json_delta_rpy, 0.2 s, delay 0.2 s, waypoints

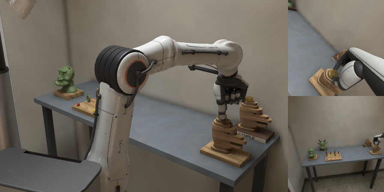R 617 -229 1031, 0 0 -100, 99 -13 0, 11, tips 14 45 175, 23 89 177, 9 64 89, -15 61 80, -31 59 72. Base. Camera -526 -307 1513, 89 30 -35, 32 -95 -1

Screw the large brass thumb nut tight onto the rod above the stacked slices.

{"arm": {"position": {"x": -0.4, "y": -0.4, "z": 0.7}, "rotation": {"roll": 0.0, "pitch": 0.4, "yaw": 1.7}, "grip": 0.00, "thumb": {"thumb_x": 3.2, "thumb_y": 4.2, "thumb_z": -0.8}, "index": {"index_x": -0.1, "index_y": -3.5, "index_z": -1.0}, "middle": {"middle_x": 0.0, "middle_y": 0.1, "middle_z": -0.1}, "ring": {"ring_x": -0.2, "ring_y": -0.1, "ring_z": 0.1}, "little": {"little_x": 0.7, "little_y": -0.1, "little_z": -0.1}}, "base": {"forward": -0.2, "left": -0.1, "turn_left": 0.0}}
